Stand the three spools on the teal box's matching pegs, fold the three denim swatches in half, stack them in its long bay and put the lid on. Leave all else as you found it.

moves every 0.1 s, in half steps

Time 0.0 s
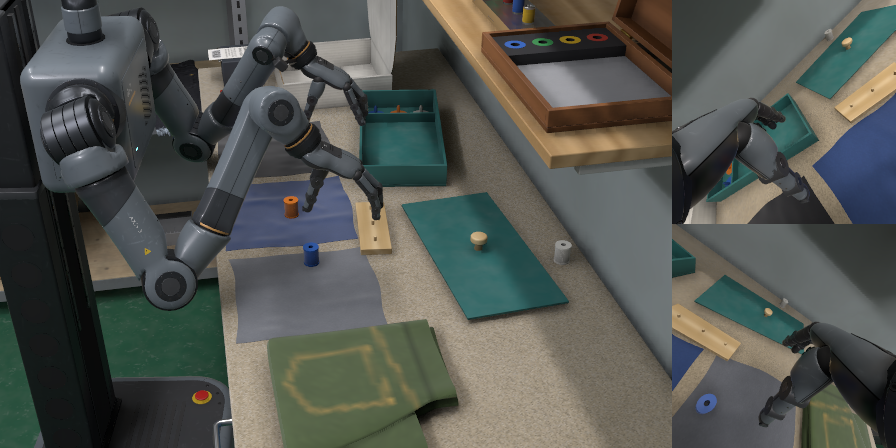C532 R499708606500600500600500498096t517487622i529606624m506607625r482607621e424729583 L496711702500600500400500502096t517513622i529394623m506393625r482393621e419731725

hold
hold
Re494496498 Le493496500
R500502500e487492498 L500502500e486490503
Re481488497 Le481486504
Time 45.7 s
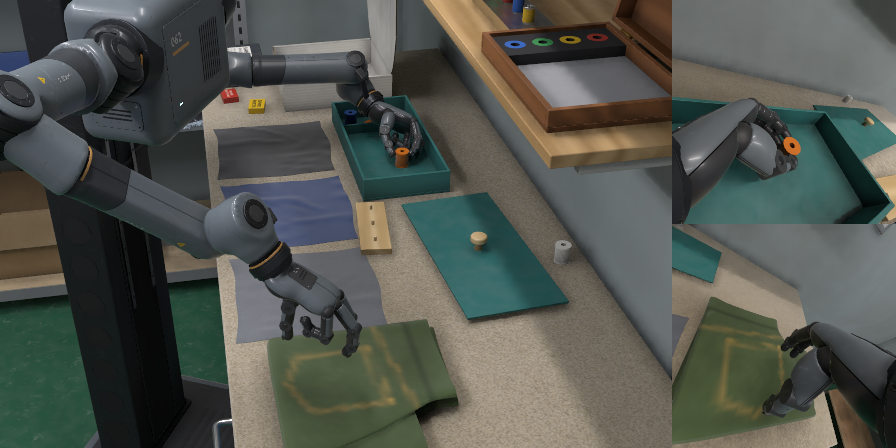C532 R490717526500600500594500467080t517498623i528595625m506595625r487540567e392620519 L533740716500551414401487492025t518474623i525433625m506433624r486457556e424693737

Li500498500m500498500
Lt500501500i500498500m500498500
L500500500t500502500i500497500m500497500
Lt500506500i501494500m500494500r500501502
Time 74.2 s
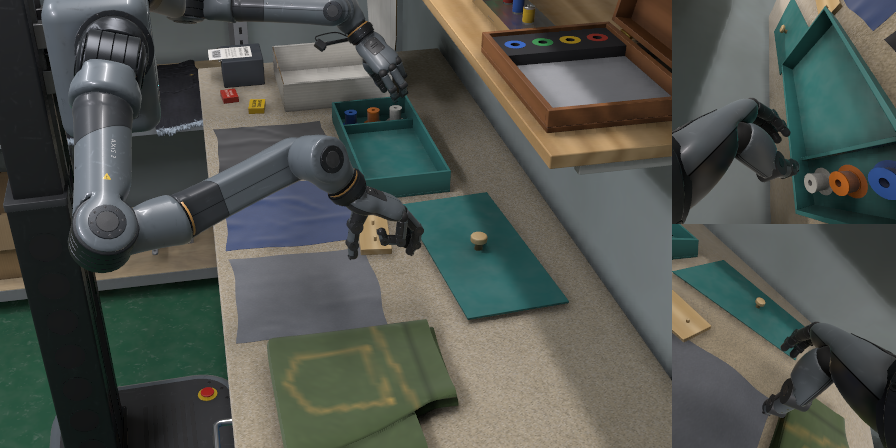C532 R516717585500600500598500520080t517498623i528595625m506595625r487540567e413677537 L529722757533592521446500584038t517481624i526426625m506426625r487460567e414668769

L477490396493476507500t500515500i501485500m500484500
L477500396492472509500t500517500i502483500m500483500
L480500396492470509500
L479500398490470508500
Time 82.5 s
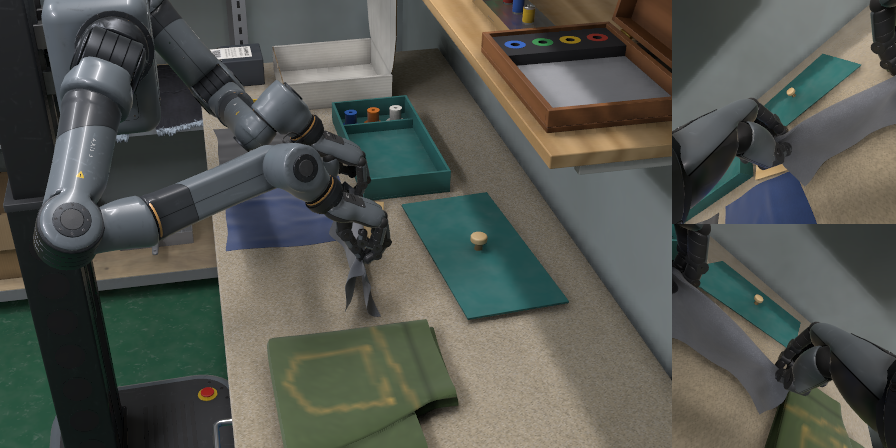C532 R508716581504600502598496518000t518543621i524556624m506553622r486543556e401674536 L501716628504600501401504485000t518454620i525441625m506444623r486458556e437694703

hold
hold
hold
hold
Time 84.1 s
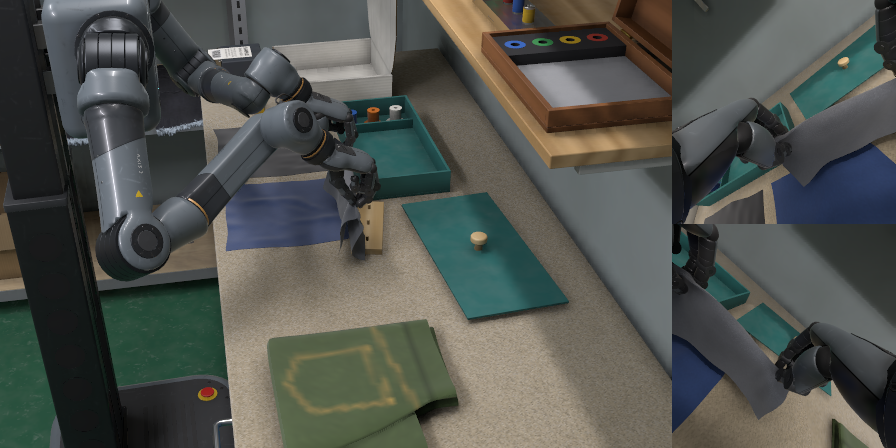C532 R506716624508600505596491528000t517543621i524556624m506553622r486543556e420690549 L497716671509600502403509479000t518454620i525441625m506444623r486458556e419697737

R494498604502492497500 L490498603502496497500e443482572
R494498604502492497500 L491498602502496497500e441476569
R494498604504490498500 L490498603501494496500e437472564
R494498604504490498500 L490498603e433466561
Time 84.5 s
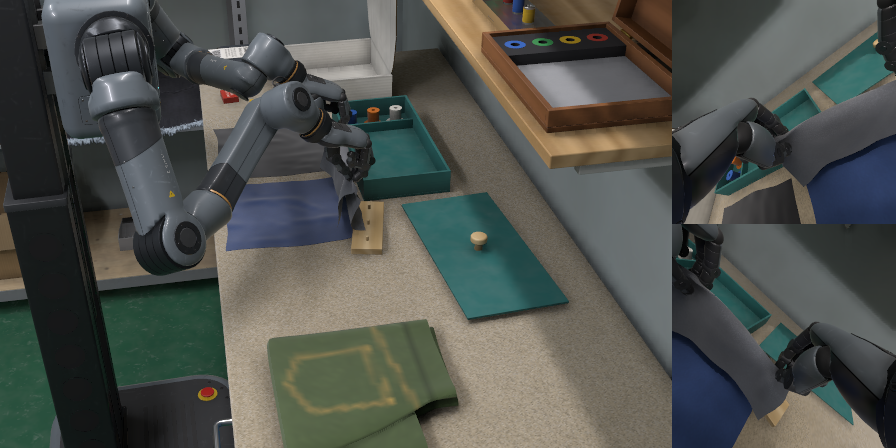C532 R505715650510599508593488535000t517543621i524556624m506553622r486543556e431697563 L495715697512599503404512476000t518454620i525441625m506444623r486458556e406692752

R494496604502492497500 L490498603502496497500e435460555
R494496604502492497500 L490498603502496497500e435456551
R494498604504492498500 L490498603502496497500e434452545
R495500602504492498500 L492498603502496497500e439450539
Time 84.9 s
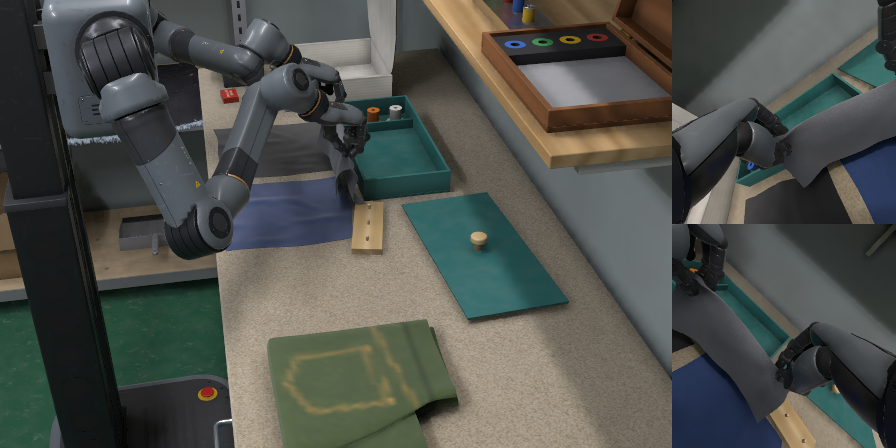C532 R504715673511599510591486540000t517543621i524556624m506553622r486543556e440701579 L493715720514599504405515473000t518454620i525441625m506444623r486458556e391682764

R503502600505492496500 L501502601502496494500e446452531
R518508596506492494500 L514506595503496492500e461462522
R546518576507494490500 L542516575504498491500e493488507
R570528553508496488500 L569528555503500488500e524516492
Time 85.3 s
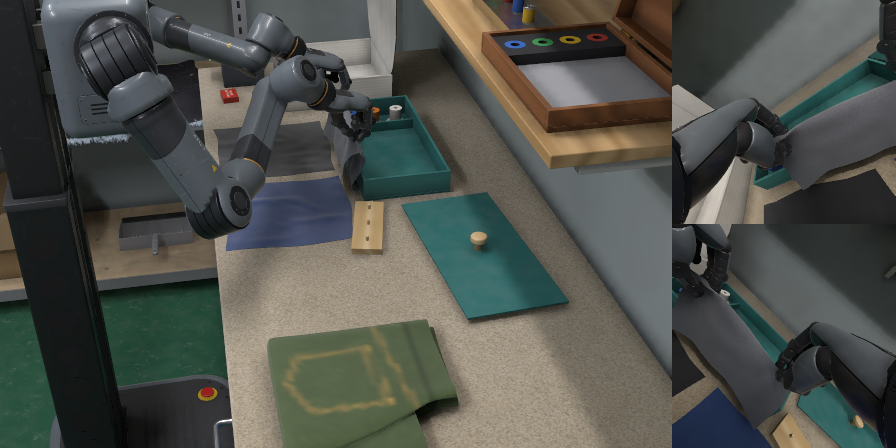C532 R510717692516598514588479543000t517543621i524556624m506553622r486543556e448700593 L499717739520598506406521472000t518454620i525441625m506444623r486458556e384674769

R587536531509498489500 L585536532504502486500e544534481
R593542515510500488500 L589540518504502486500e552540472
R583548509508500488500 L582544511503502488500e551540469
R569554507505500492500 L569552507502502489500e548538467
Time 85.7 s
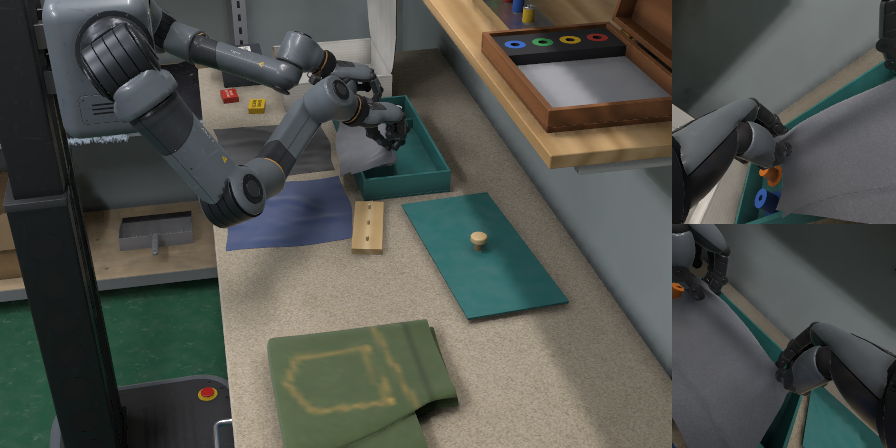C532 R529727697523595519586471542000t517543621i524556624m506553622r486543556e453697598 L518727743529595508408530474000t518454620i525441625m506444623r486458556e394682764

R558558507e518488517 L556558506e541532467
R547560505502500497500e527482513 L546558504
R538552501e521484512 L535550501501502498500
R530540498e509492515 L526540500
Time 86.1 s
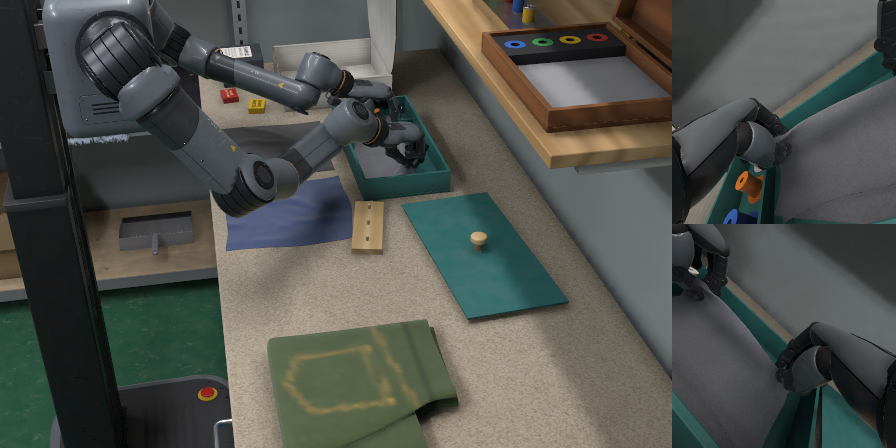C532 R538738698525595520585469542000t517543621i524556624m506553622r486543556e457694602 L527738745530595508408532475000t518454620i525441625m506444623r486458556e403688758

R516522498e502498511 L514520497
L502506497
hold
hold
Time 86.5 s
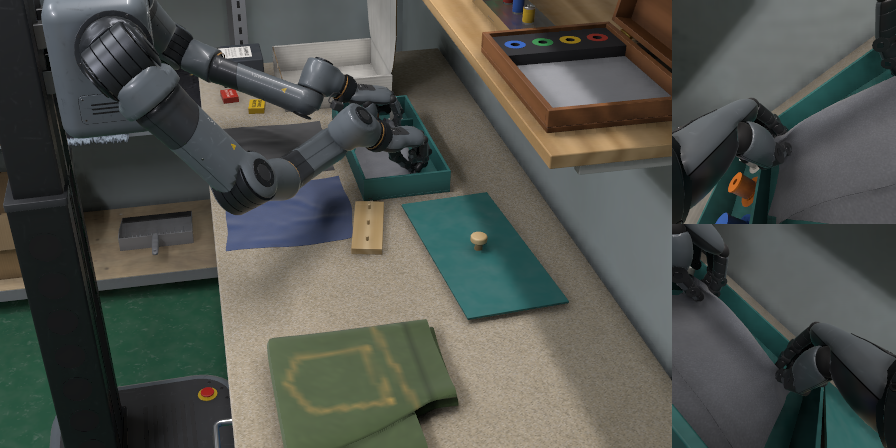C532 R539740698525595520585468542000t517543621i524556624m506553622r486543556e458694603 L528740745531595508408532475000t518454620i525441625m506444623r486458556e404689756

R501502498 L501500498
hold
Rt503519491i499489495m500493496r500500501 Lt502484492i499513495m500507496r500500501
R500498500t501504498i500499499m500503500r500498504 L500498500t500500499i500503498m500498499r500501505
R500486500t500486502i501511501m500515502r500499505 L500484500t499518503i501492500m500488502r500502508
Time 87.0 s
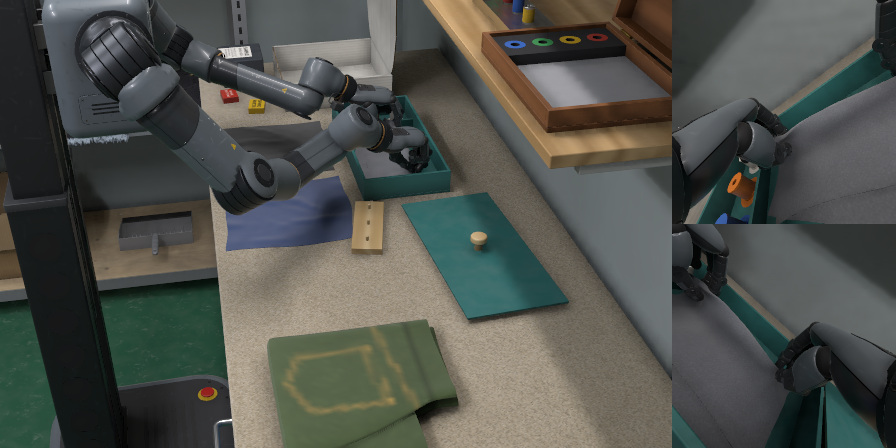C532 R540740698525595520585468542000t518543621i524557624m506554622r487542558e458694603 L528740745531595508408532475000t518454620i525440625m506443622r487458558e404689756

R501466498t499479502i501515501m500518502r500498507 L502466501t498524503i501488500m500484502r500500507
R501442498t499478502i501515500m500516501r500499507 L502444501t499524503i501487501m500486502r500500506
R500422500t499488501i501507500m500507501 L500422500t499512501i501493500m500494500r500501503
R484426499498502503500t500496500 L483424496499500504500t500504500i500498500m500499500r500501502
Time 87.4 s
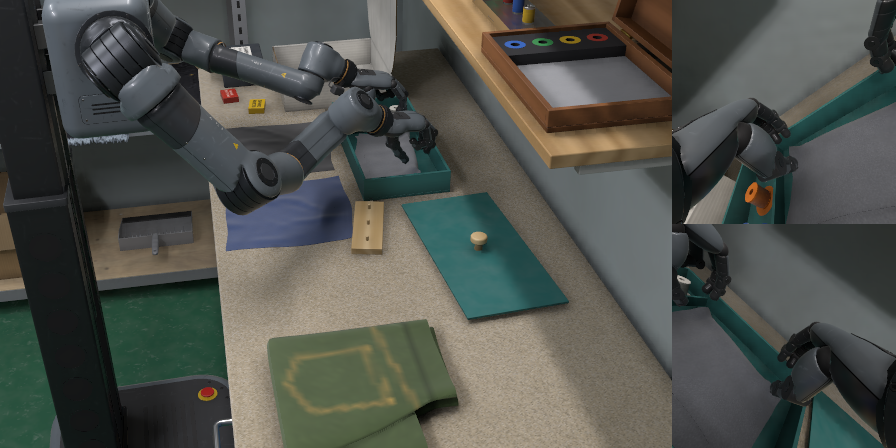C532 R540728698525595521585468542034t517521623i526572624m506572624r487540566e460692601 L529728745531595508409532475035t517479624i526428625m506428624r487459566e404685760

R457452493493502507500e507496483 L455452492498498511500
R429476487490500512500t500501500e495506478 L429478487496498514500e460470531
R410490484490500515500e483514479 L411492482493498517500e450470529
R404500475489502517500t500495500i500505500m500505500e472518477 L405500473495498518500t500505500i500495500m500494500e448474521
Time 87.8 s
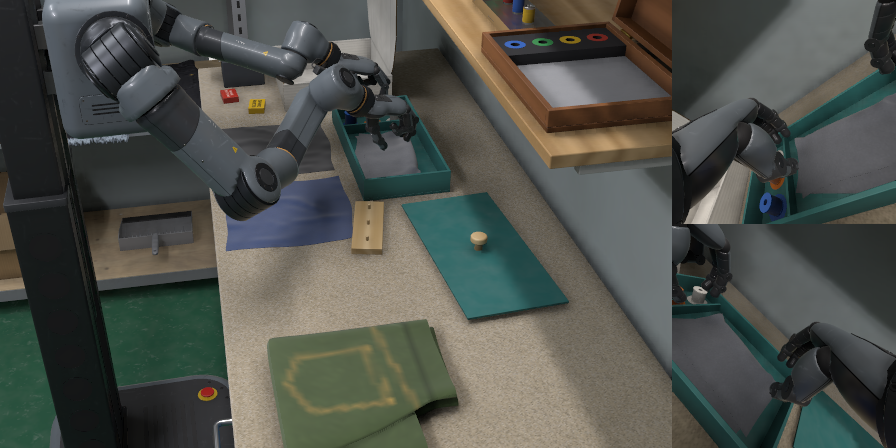C532 R526721695518597515587477543034t517521623i526572625m506572625r487541567e459693596 L514722742522597506406523473034t517479623i526428625m506428624r487460567e396678767

R407506460489506517500t500489500i501511500m500511500e468520472 L410506458495500518500t500511500i501489500m500489500
R421510441490510515500t500484500i501515500m500515500 L424510441495502518500t500516500i501485500m500484500
R438512423491514513500t500483500i502517500m500517499 L440512424496504517500t500518500i502483500m500483500
R453512412491518511500t500487500i501512500m500513500 L457512412497508512500t500513500i501488500
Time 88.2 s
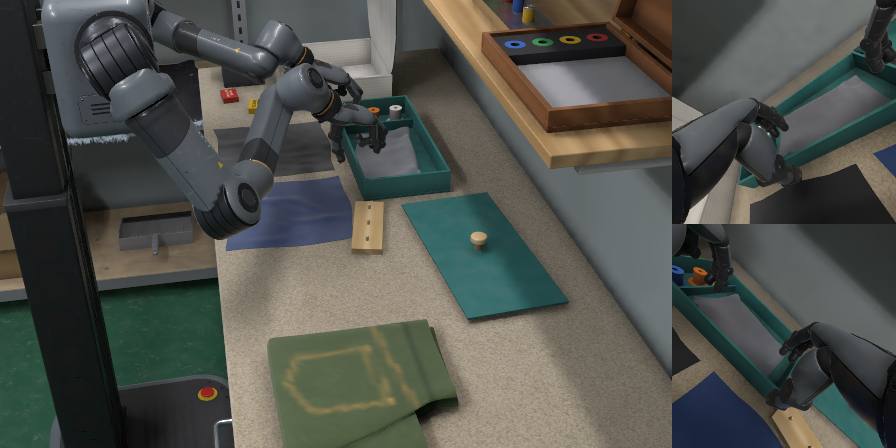C532 R508723683508599507592490538065t517506624i527588625m506588625r487541567e450698588 L497723730510599503404510474066t517494624i527412625m506412625r487460567e389677767

R464512405493520507500m500507500 L470512404498508511500m500493500
R471512402496520507500 L477512401499508509500
R472514400496522507500e451500432 L479512400498510506500m500499500e534534470
R464520405496520507500 L471518406498510506500
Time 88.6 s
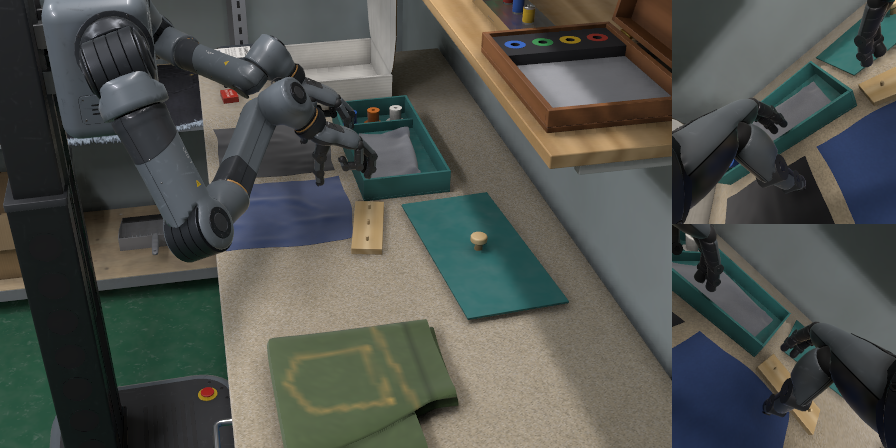C532 R500725662504600503597496524079t517498624i528594625m506595625r487541567e440699574 L491726708504600501402504481080t517501623i528406625m506405625r487460567e395685761

R452530416497518505500 L456528418498508506500
R435540436498512503500 L439538436498506503500
R424550459496506502500 L425548461499502502500
R422554477 L422554477499502502500e445500497
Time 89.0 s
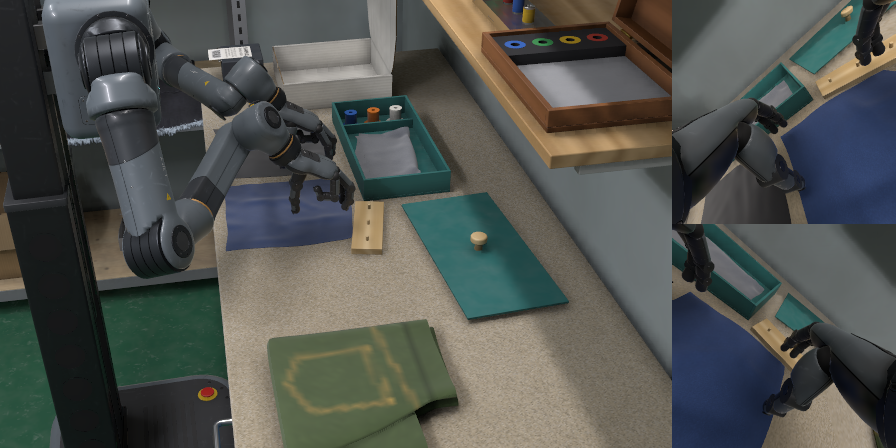C532 R487734647502600500599498515079t517498624i528594625m506595625r487541567e425698562 L478734694501600501401501485080t517501623i528406625m506405625r487460567e390690756

R431554488 L431556488e448494502
R454550494500500500500 L454550494e462496499
R479540498 L479540498e482500498
R496524499 L496526499
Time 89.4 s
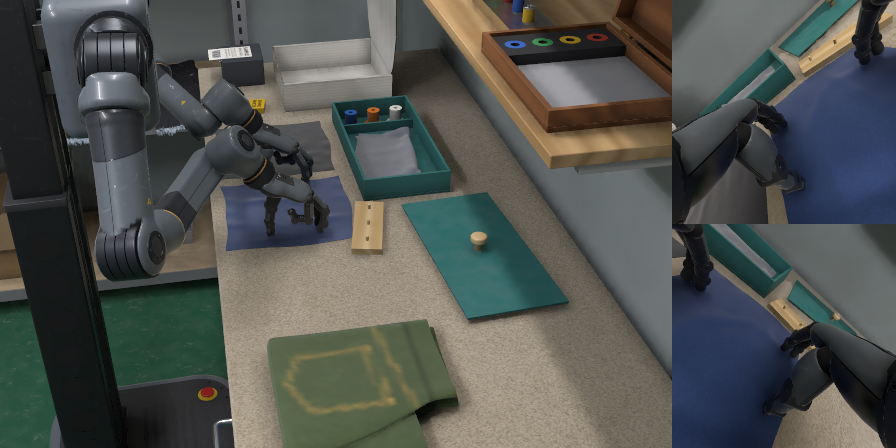C532 R477743645502600500599498515079t517498624i528594625m506595625r487541567e417697558 L468743692501600500401501485080t517502623i528406625m506405625r487460567e382690756

R500512500
hold
hold
R502480501
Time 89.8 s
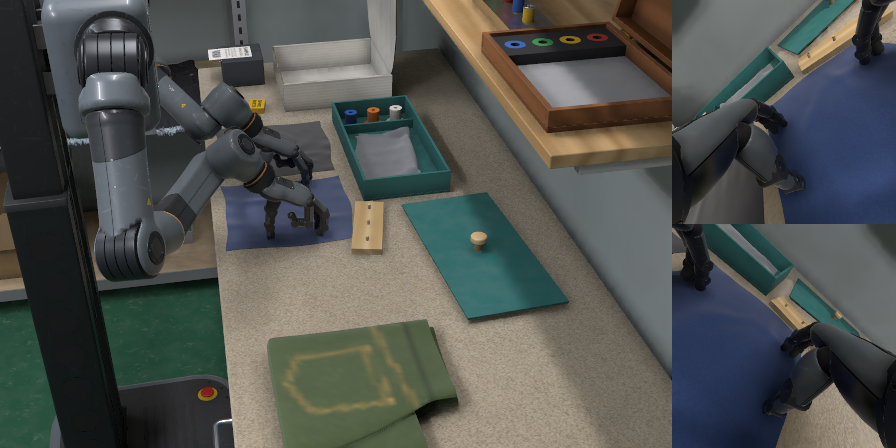C532 R476745645502600500599499515079t516498623i528594625m506595625r487541567e416698558 L468745692501600500401501485080t517502623i528406625m506405624r487460567e382690756

R507456507t500503500i500498500m500498500e515500503
R527446525500498500500t500509500i499493500m500492500e538508522
R550448545500496500500t500512500i499489500m500488500e556518546
R566458563500494500500t500512500i499489500m500488500e568522564
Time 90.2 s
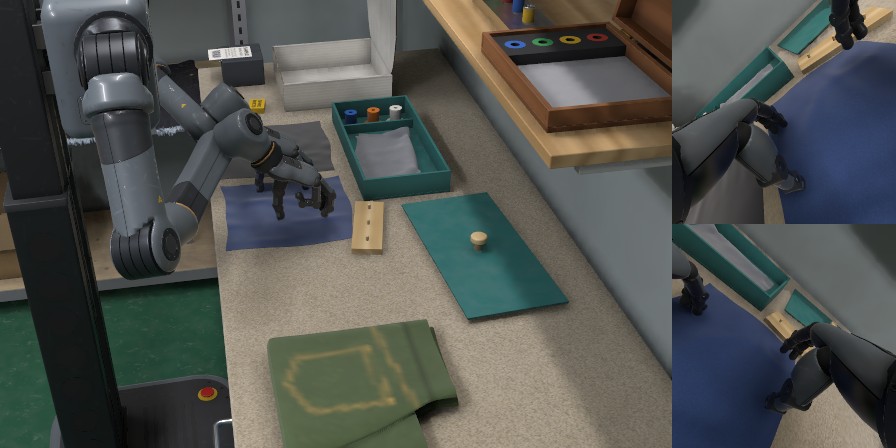C532 R482735651501600500599498516065t517506624i527588625m506587625r487541567e424700564 L468745692501600500401501485080t516501623i528406625m506405624r487460567e382690756

R573472572500492500500t500511500i499489500m500488500e575516571
R576476574500492500500t500510500i499489500m500487500e576506574
R579476573500492500500t500509500i499488500m500487500
R577476572500492500500t500509500i499489500m500494500
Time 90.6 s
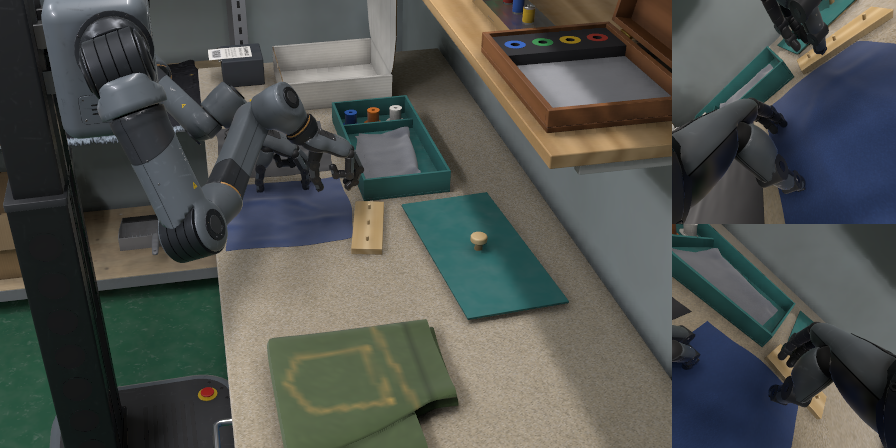C532 R498729667501600500598499522037t517519624i526573625m506571625r487541567e440701580 L468745692501600500401501485080t517502623i528406625m506405624r487460567e382690756

R576476574501492498500t500509500i499494500m500495500 Lt501499501
R576482574501492498500t501504499i500496499m500495499
R580488574501494498500t502515496i499490497m500489496r500500497
R580500574501496498500t500499500i500499500m500499500r500499500e560462568
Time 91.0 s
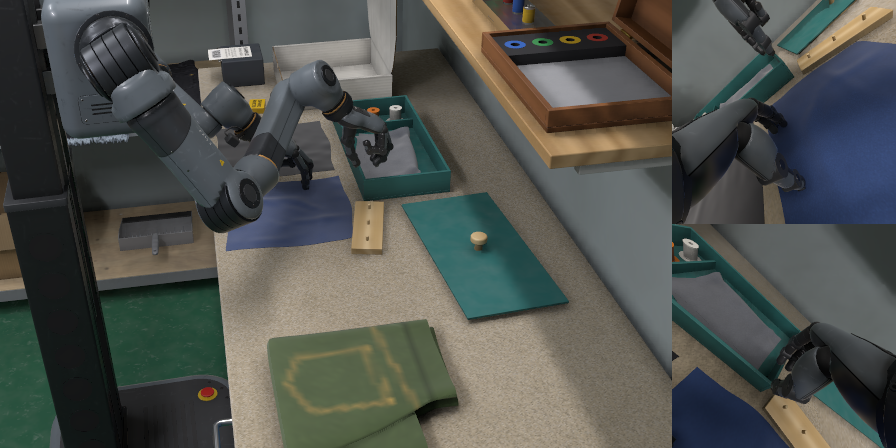C532 R515725683500600500596500527018t517529623i525564624m506563624r487541566e454697597 L468745692501600500401501485080t517501624i528406625m506405625r487460567e382690756

R575516571501496498500t500507499i500497500m500498500r500500499e567448554 Lt501501500
R563540558t499495502i500505501m500505502r500500501e562446541 Lt500497500i500502500m500503500r500500499
R551558543501500498500r500500501e537464539 Lt500492501i500504501m500505500r500500497
R530566520e507490529 Lt500490501i500505501m500506500
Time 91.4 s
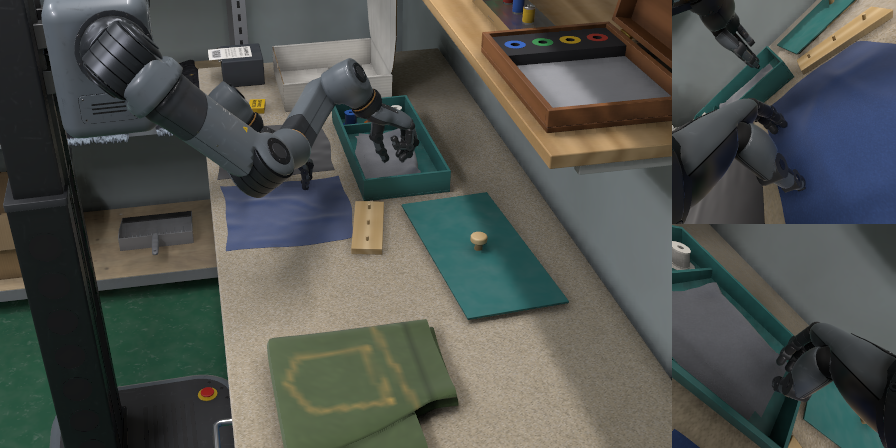C532 R529733697500600500596500529019t517529623i525565624m506565625r487540566e466687608 L468745692501600500401501485078t516501624i528407625m506406624r487460566e382690756

R510566507e491506513 Lt501491501m500505500r500500497
R501552498 Lt501495500m500503500r500500497
R499534497 Lt501497500i500500499r500500497
R501516498 Lt501499500m500499500r500500497
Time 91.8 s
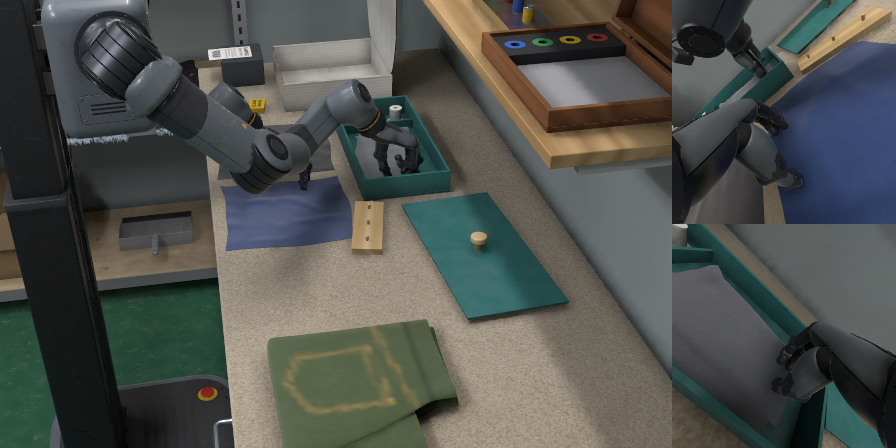C532 R531743698501600500596499529022t517527624i525566624m506566625r487540567e464688611 L468745692500600500401500485072t516498624i528409625m506410624r487460562e382690756

R499508497 Lr500499498
Lm500500501r500499500
Lt501499500r500500502
R501508498 Lt501500500r500500503
R494504501 Lm500499500r500501503
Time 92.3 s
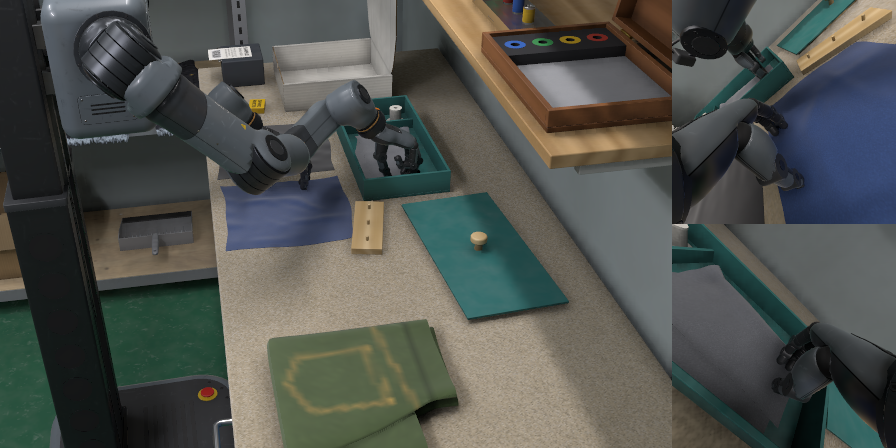C532 R530743698501600501596499529022t516528623i525566624m506566625r487540567e464688611 L468745692501600500401501485072t516499624i528409625m506410625r487459561e382690756

R489502502t501499500
R482502505 Lr500500502
R480502506
R481502507 Lt501500500
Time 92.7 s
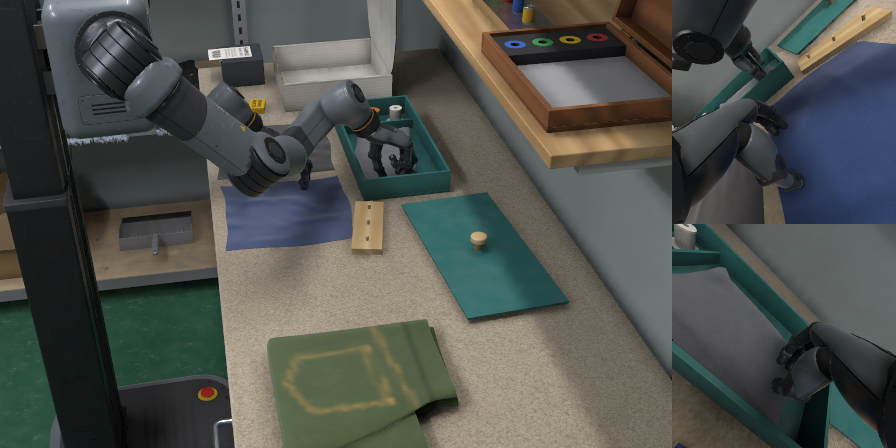C532 R527743699501600500596499528021t517528623i525566624m506566625r487540567e463689610 L468745692501600500401501485073t516499624i528409625m506410625r487459564e382690756

R484502506 Lr500500501
R491502503t500498501
hold
hold
R500502500
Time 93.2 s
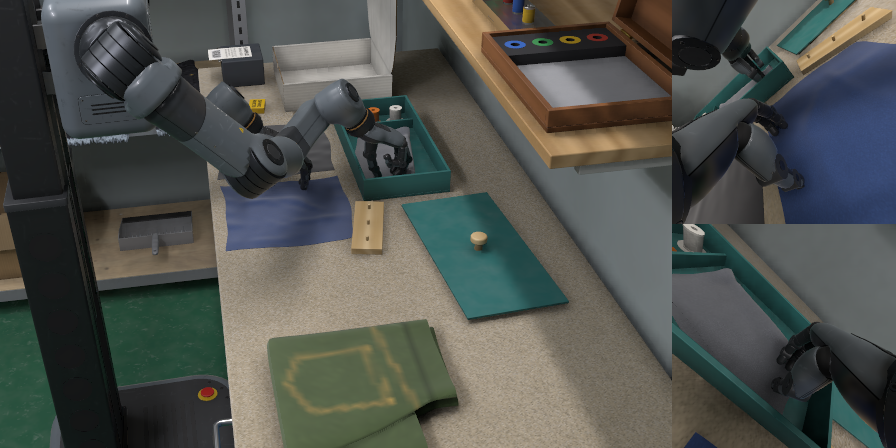C532 R525743699501600500596499528021t517529624i525566624m506566625r487540567e462689610 L468745692501600500401501485073t516499624i528409625m506410625r487459565e382690756

R500498500t500497500
R500484500
R501464498
R501440498t500501500
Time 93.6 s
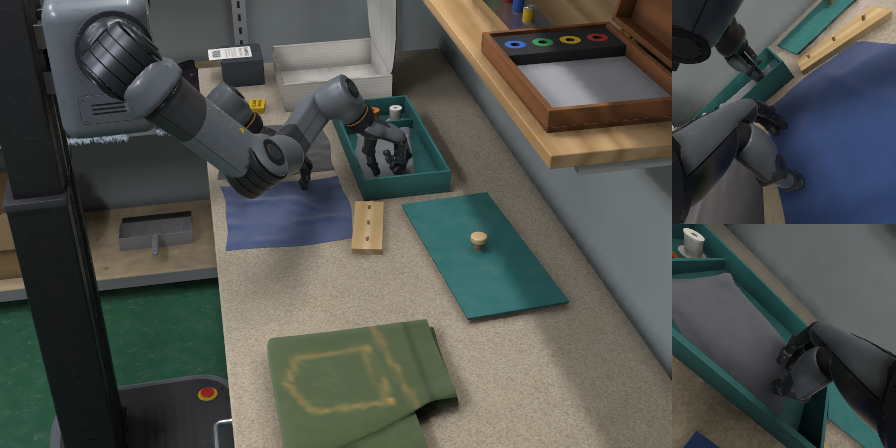C532 R525739699501600500596499529024t517526624i525566624m506566625r487540567e462689610 L468745692501600500401501485073t516499624i528409625m506410625r487459565e382690756

R498424496t500498500i500503500m500503500e517486489
R489434481500502500500t500493500i501508500m500509500e511492476
R480454458500504500500t500487500i501513500m500514500e499506458
R465480434499506502500t500484500i502516500m500517500
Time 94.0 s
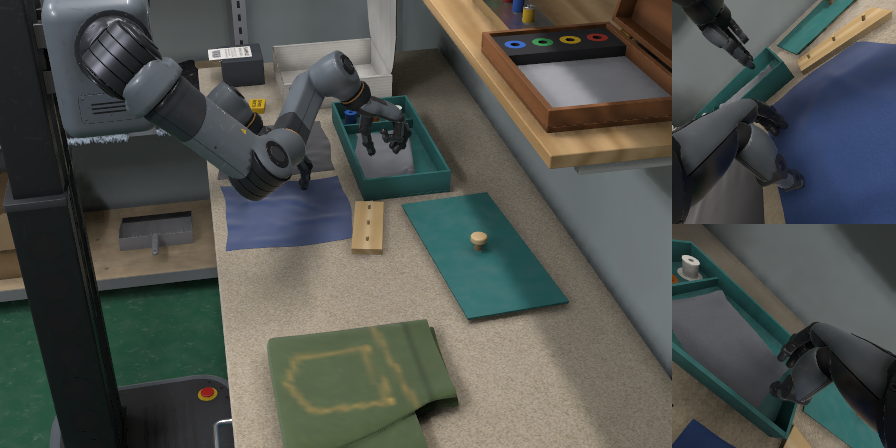C532 R522725695502600501596498527038t517520624i526574625m506575625r487540567e464688604 L468745692501600500401501485073t516499624i528409625m506410625r487459565e382689756

R454498417499506502500t500482500i502517500m500517500
R451506410500508500500t500484500i501515500m500515500
R451506408500508500500
R451506408499508502500e455514415
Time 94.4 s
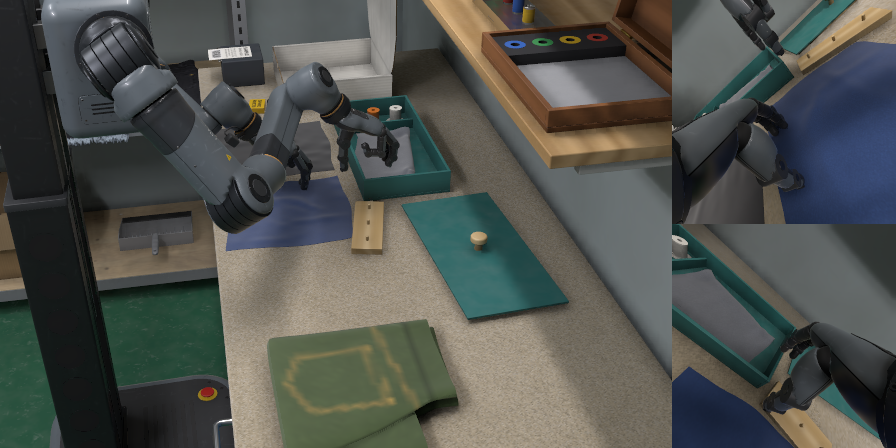C532 R513725678502600501597498523074t517501624i528592625m506593625r487540567e456694586 L468745692501600500401501485073t516499624i528409625m506410625r487459565e382689756

R449508409499508502500e454506417
R448510408499508502500
R445512413499508502500
R435522424499506502500
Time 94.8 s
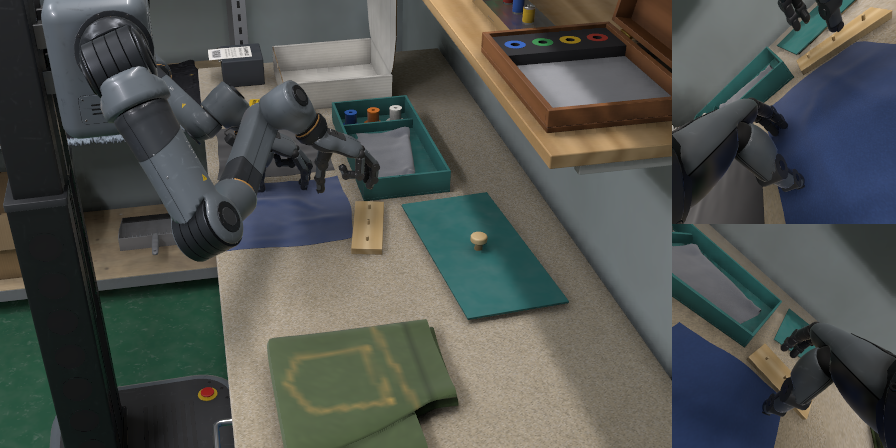C532 R502726658502600501598498517079t517498624i528594625m506595625r487540567e444695568 L468745692501600500401501485073t516499624i528409625m506410624r487459565e382689756

R425536439499504502500
R418548461e436494451
R419552478e445496467
R432554487e454500479
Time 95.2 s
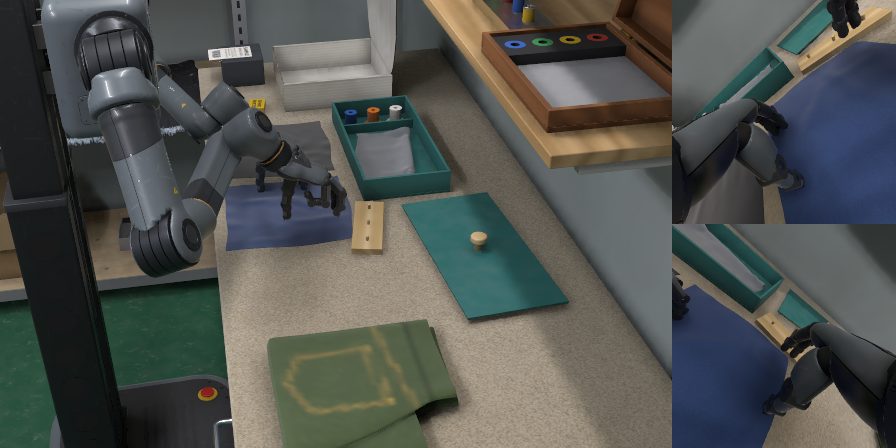C532 R485735647502600500599498515080t517498624i528594625m506595625r487540567e430694557 L468745692501600500401501485073t516499624i528409625m506410625r487459565e382690756

R449552493e464502489 Lm500499500
R473542497e479502496
R493530500e493502500
R500518500
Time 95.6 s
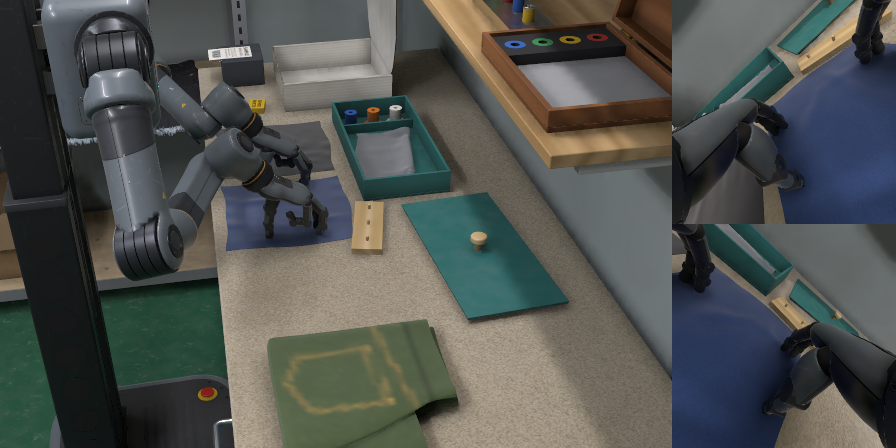C532 R476744645502600500599498515080t517498624i528594625m506595625r487540567e424694555 L468745692501600500401501485073t516499624i528409625m506410624r487459565e382690756

hold
hold
R504508501t501504500i500496500m500496500 L504506501t501496500i500502500m500501500
R509508501501500498500i499495500 L509508501t501490500i500505500m500504500r500500498
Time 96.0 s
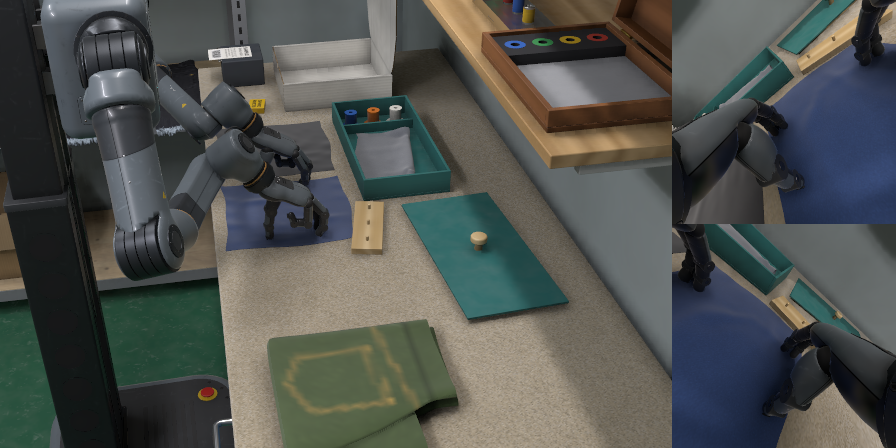C532 R476745646502600500599498515080t516496623i528592625m506594625r487540567e425694555 L468745692501600500401501485073t516500623i527410625m506411624r487459565e382690756

R509508501t501505500i499495500m500495500 L511508502t501479500i499509500m500508499r500500497
R512508500t501502501i499495500m500493500 L512508503501500498500t502467498i499515500m500514499
R513508502i499495500m500495500 L514508504t503465496i499515499m500514498r500500497
R515508503i499495500m500493500 L517510507t503466495i499513499m500512498r500500497
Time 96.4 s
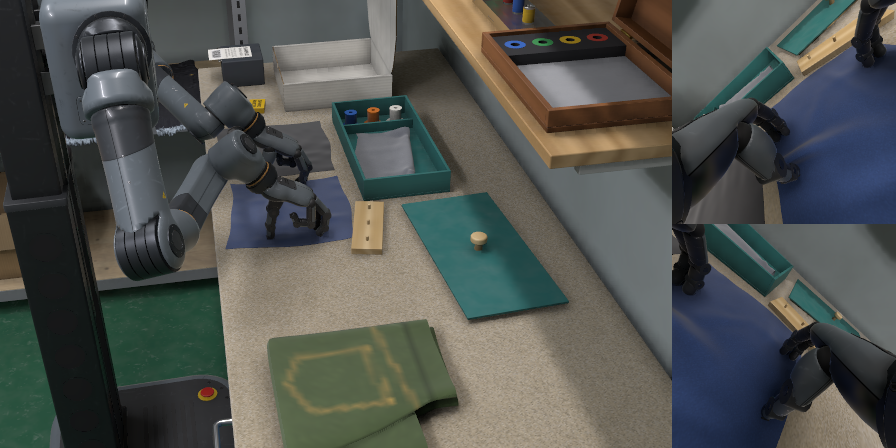C532 R478745646502600501599498515078t516493623i527586625m506589624r487540567e425694556 L469745692501600500401501486046t516487624i526424625m506424623r487459562e383690756

R515508503t500504501i500495500m500489500 L518510505t503469493i499513498m500512498
R513506502t500504501i499493500m500493500 L518508505t501506501i500498501m500498503r500501506
R513506502m500490500 L514506504500498500500t499516503i501493501m500494503r500500506
R512506500499500502500i499493500m500493500 L511504505t499513504i501494502m500496502r500500505
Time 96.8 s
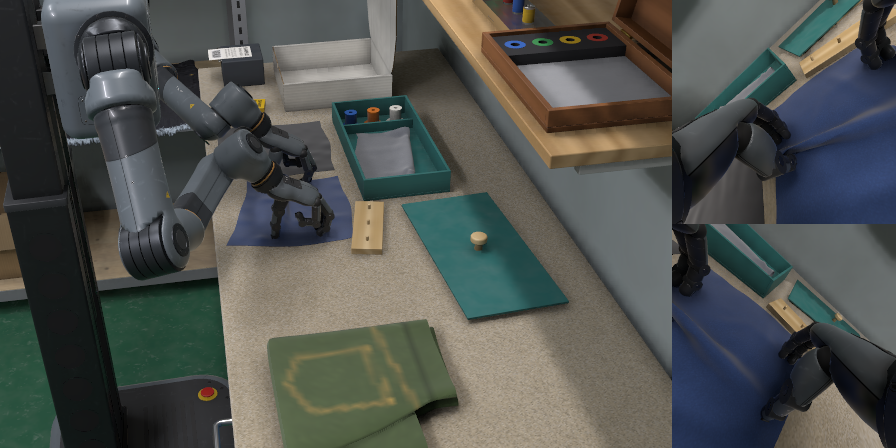C532 R481745646502600501599498515070t516492623i526578625m506579624r487540567e427695556 L472745693501600500401501485029t518474622i526430624m506428624r487460565e385691755

R512504500m500494500 L509504504t499507502m500501501
R512504500i499493500m500493500 L509504504t499499500i500501500m500502500
R512504500m500490500 L509506504t500485497i499508499m500508498r500500498
R510504499i499494500m500494500 L511506505t502473492i499513497m500512496r500500497
